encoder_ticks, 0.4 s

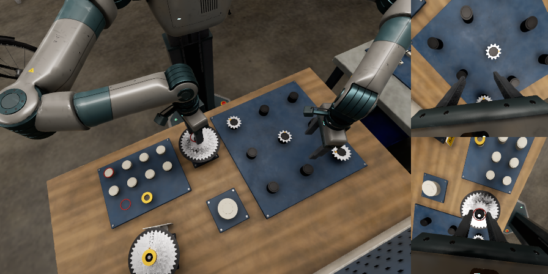R joints 85 39 -92 128 -100 87 164, 479 -143 160, 5 1 -100, -97 -26 -5, 39. L joints 88 40 -103 95 -93 75 -57, 632 238 99, 0 -1 -100, -92 39 0, 84. Torso joints 812. Base. Camera 797 -178 799, -42 9 -90, 33 94 -6
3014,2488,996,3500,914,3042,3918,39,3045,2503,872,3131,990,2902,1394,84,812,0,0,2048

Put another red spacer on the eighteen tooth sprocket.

3002,2471,993,3496,899,3038,3932,1,3012,2549,878,2994,998,2879,1221,84,812,0,0,2048
